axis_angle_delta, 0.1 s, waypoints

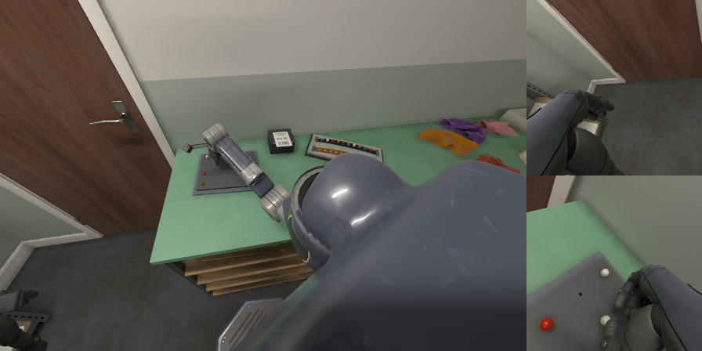R 627 -367 39, 0 0 -100, 90 -45 0, 6, tips 18 32 106, 18 63 107, 6 43 73, -10 40 66, -22 39 59. L 441 220 150, 0 0 -100, -100 0 0, 96, tips 15 12 123, 21 -106 124, 4 -106 125, -13 -107 122, -28 -104 102. Base. Head -50 48. Camera 84 -60 598, 43 -51 -75, -76 -65 0

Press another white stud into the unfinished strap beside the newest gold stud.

right position: 0.0 -0.1 0.0; rotation: -0.30 -0.62 -0.73 0.1; gripper: 0.6; thumb: 0.0 0.0 0.0; index: 0.0 -0.1 0.0; middle: 0.0 0.0 0.0; ring: 0.0 0.0 -0.1; little: 0.1 0.0 0.0
left position: 0.0 0.0 0.0
base: 0.0 0.0 0.0
head: 0.1 0.0
